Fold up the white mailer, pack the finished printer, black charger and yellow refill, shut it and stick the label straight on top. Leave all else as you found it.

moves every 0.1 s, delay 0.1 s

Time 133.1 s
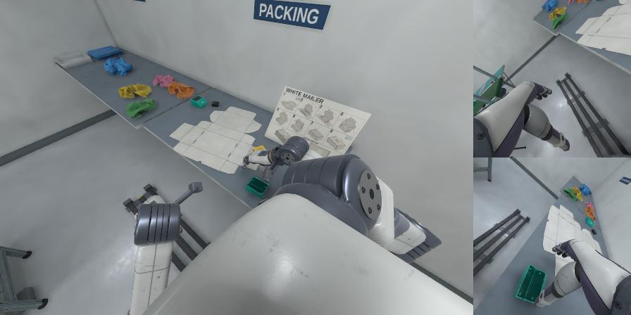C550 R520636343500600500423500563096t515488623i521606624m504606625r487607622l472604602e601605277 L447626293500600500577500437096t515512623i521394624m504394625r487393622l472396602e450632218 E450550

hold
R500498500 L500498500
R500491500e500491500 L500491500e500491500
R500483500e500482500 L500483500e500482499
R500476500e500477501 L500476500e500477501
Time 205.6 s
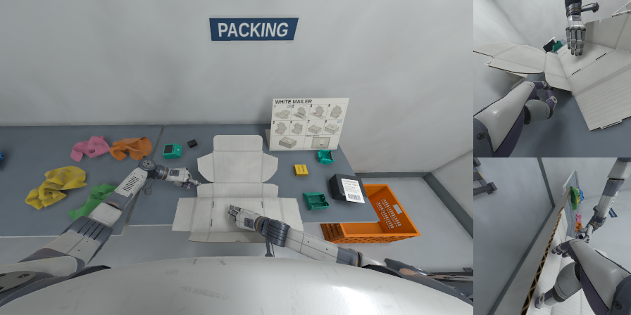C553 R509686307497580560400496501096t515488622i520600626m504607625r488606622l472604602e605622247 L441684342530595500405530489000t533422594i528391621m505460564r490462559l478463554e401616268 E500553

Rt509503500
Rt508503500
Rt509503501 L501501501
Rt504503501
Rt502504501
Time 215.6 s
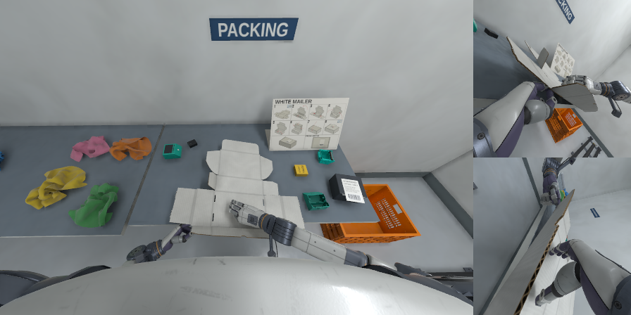C553 R509678310488576563402483502092t515491624i524592628m504603625r488603622l472602603e608620244 L460681283598519489487514402000t533422594i529398624m505460564r490462559l478463554e411623206 E500553

Ri508507498 L497510492500496490500i509493497
Ri506506498 L494515489498495488500i509492496
Ri504503499 L492518490498495490500i508492496
R501505499i501499500 L490520492498496493500i507493496
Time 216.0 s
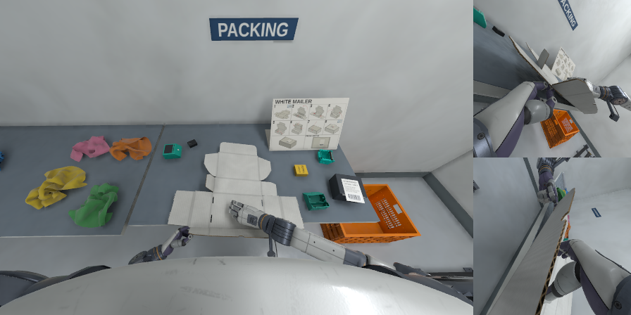C553 R509679309489577563401484502096t515491624i528602625m504603625r488603622l472602603e607621244 L459685279600507495494512401000t533422594i534392622m505460564r490462559l478463554e416627208 E500553

Ri499496501 L489523494498497496500i504494497
Ri497497501 L490522493498498498500i501496498
Ri494501500 L491521489i499497499
Ri494503500 L493516483i495502502
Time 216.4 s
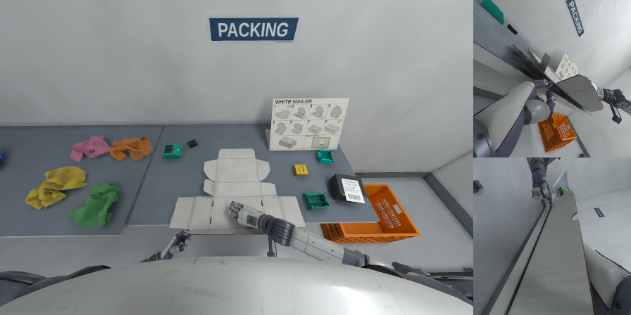C553 R509681309491578562401487502095t515491624i527599626m504603625r488603622l472602603e607621244 L455694276600501499499510400000t533422594i539386618m505460564r490462559l478463554e419630216 E500553

L495510478i493505503
L496505474i492505503
L497502473
L498501480
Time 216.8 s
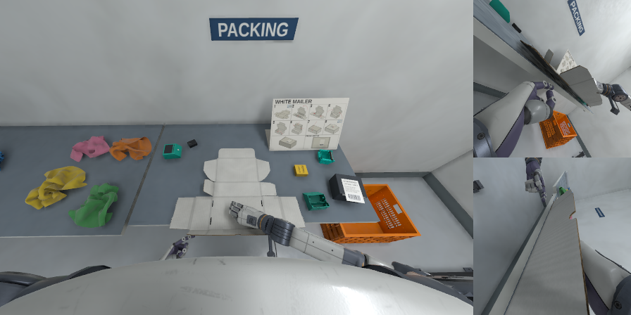C553 R509681309491578562401487502096t515491624i521602625m504603625r488603622l472602603e607621245 L453698266600501499499510400000t533422594i530390621m505460564r490462559l478463554e420630214 E500553

hold
L500500499
hold
hold
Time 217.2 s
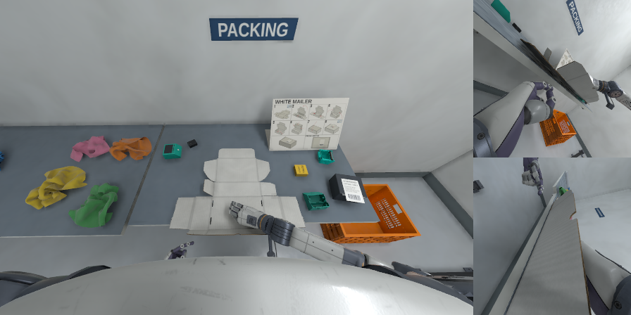C553 R509681309491578562401487502096t515491624i521602625m504603625r488603622l472602603e607621244 L453698263600501499499510400000t533422594i529390622m505460564r490462559l478463554e420629213 E500553

hold
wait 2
L499500500
hold
hold
